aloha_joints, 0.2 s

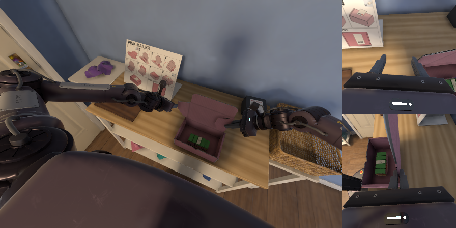R joints 84 48 -107 90 -35 28 49, 518 -87 153, 0 71 -71, 100 0 0, 4. L joints 64 71 -93 119 -20 -37 98, 530 225 151, 69 -15 -71, -20 -98 1, 66. Torso joints 800. Base. Camera 121 31 699, 51 24 -82, 42 -91 0
[1.124, 1.246, -1.630, 2.075, -0.354, -0.638, 1.709, 0.60, 1.467, 0.835, -1.876, 1.577, -0.618, 0.493, 0.862, 0.04, 0.800, 0.000, 0.000, 0.000]

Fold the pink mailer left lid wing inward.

[1.124, 1.243, -1.629, 2.077, -0.356, -0.642, 1.711, 0.60, 1.467, 0.836, -1.875, 1.579, -0.618, 0.488, 0.864, 0.00, 0.800, 0.000, 0.000, 0.000]
